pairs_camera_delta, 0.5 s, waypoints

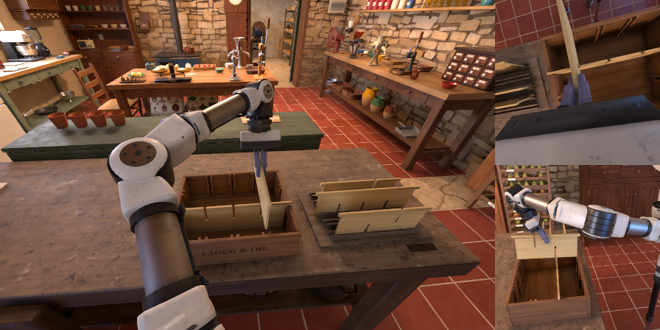R 39 22 606, 4 98 17, -100 5 -8, 5. Base. Camera 1411, 0 -81 -59

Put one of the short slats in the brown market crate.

position x=+0 y=+54 z=+40 rotation rx=-2.2 ry=+0.0 rz=-0.1 grip=-5 | base forward=+0 left=+0 turn_left=+0.0
